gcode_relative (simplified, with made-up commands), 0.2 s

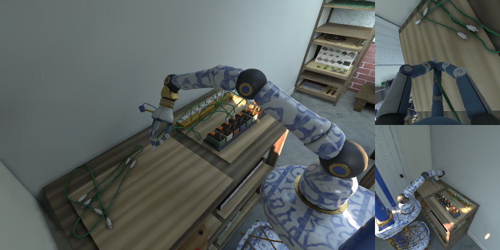R 619 259 972, -21 66 -72, 39 -62 -68, 1, tips 0 -14 146, 5 2 147, -5 3 147. Base. Camera 99 584 1537, 55 -55 -63, -72 -69 -3

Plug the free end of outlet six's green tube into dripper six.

G91 G1 X12.9 Y-24.8 Z41.6 A-1.1 B-5.6 C5.4 S0.0
M100 (thumb) 0.0 3.3 -1.8
M100 (index) -2.9 -1.5 -2.5
M100 (middle) 3.0 -1.4 -2.4
